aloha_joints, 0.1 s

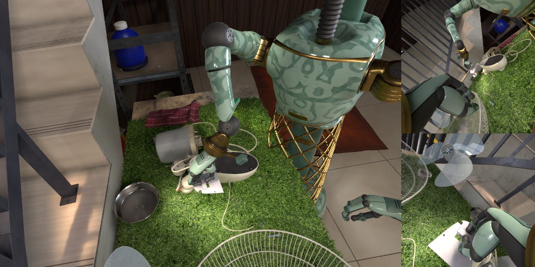R joints 126 2 23 107 73 42 -38, 448 -135 139, 4 7 -100, 82 -57 -1, 3, tips 14 27 91, 15 49 92, 6 38 53. L joints 72 91 82 107 160 45 77, 332 227 159, 21 -40 -89, -31 84 -45, 9, tips 13 -29 105, 17 -50 105, 3 -50 105. Torso joints 475. Camera 730 144 740, -52 -48 -71, -60 79 -10
[1.252, 1.593, 1.438, 1.860, 2.788, 0.781, 1.342, 0.11, 0.013, -0.029, 0.105, 0.017, -0.050, 0.105, 0.003, -0.050, 0.105, 2.200, 0.044, 0.399, 1.868, 1.271, 0.732, -0.661, 0.04, 0.014, 0.027, 0.091, 0.015, 0.049, 0.092, 0.006, 0.038, 0.053, 0.475]

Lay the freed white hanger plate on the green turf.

[1.252, 1.593, 1.437, 1.860, 2.789, 0.782, 1.341, 0.11, 0.013, -0.029, 0.105, 0.017, -0.051, 0.105, 0.003, -0.050, 0.105, 2.082, 0.079, 0.375, 1.643, 1.315, 0.591, -0.877, 0.00, 0.015, 0.033, 0.088, 0.016, 0.043, 0.089, 0.006, 0.038, 0.053, 0.475]
